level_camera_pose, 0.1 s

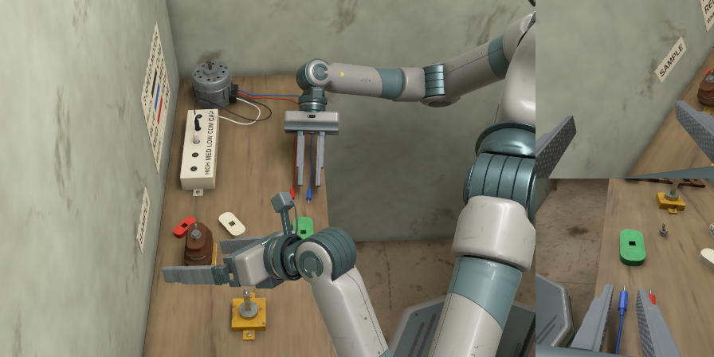R 38 1220 1159, -8 58 -81, -99 1 10, 30. L -160 942 722, -78 49 38, 59 40 70, 128. Base. Camera 1257, -4 72 69, 100 5 0
R509805540492558419401501510030 L460735431422549538559540570128 B500500500

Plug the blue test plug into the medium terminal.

R509809538492558419401500510030 L460736431422549538559540570128
